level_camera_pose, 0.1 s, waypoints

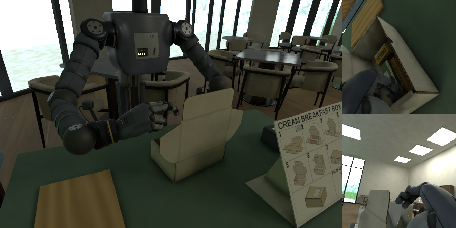R -11 274 524, 72 43 55, 59 -79 -16, 70, tips 15 4 124, 24 89 126, 6 89 125, -10 40 66, -22 39 60. L 168 475 764, 29 95 -9, 77 -17 61, 25, tips 15 -27 124, 24 -66 125, 6 -67 125, -10 -40 66, -22 -39 60. Base. Camera 1311, 1 44 90, 100 -3 0
R497569381572543555559421484070t500500500i500500500m500500500r500500500l500500500 L542619441529595491577483561025t500500500i500500500m500500500r500500500l500500500 B500500500

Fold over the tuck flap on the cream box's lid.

R501568380572537558557420480070t500499500l501500500 L542619441529595491577483561026t500500499i500499500l500500499
